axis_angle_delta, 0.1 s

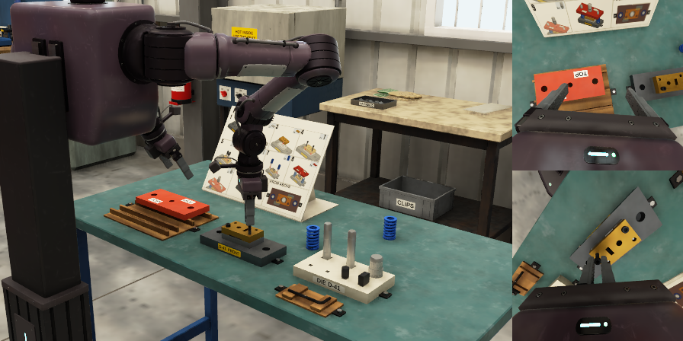R 389 -152 99, 0 0 -100, 66 75 0, 12. L 412 136 169, 49 -13 -86, -25 -97 0, 110. Base. Camera -762 -1142 724, 73 61 -31, 64 -76 0

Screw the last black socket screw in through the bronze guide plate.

right position: 0.0 0.0 -0.6; rotation: 0.46 -0.81 0.37 0.1; gripper: 0.0
left position: 0.0 0.0 0.0
base: 0.0 0.0 0.0
